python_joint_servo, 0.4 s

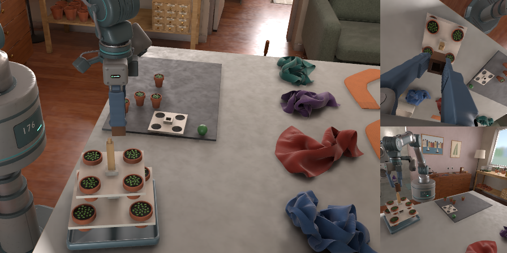R joints 23 33 72 0 75 -47, 608 -250 1158, -1 0 -100, -40 91 0, 29. Torso joints 225. Base. Camera 960 -966 1679, -21 79 -57, 96 29 5
arm.servo_j([0.406, 0.578, 1.261, -0.006, 1.306, -0.821])
arm.gripper.move(0.029)
torso.move(0.225)
base.move(0.000, 0.000, 0.000)

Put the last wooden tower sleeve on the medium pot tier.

arm.servo_j([0.428, 0.550, 1.349, -0.006, 1.248, -0.834])
arm.gripper.move(0.017)
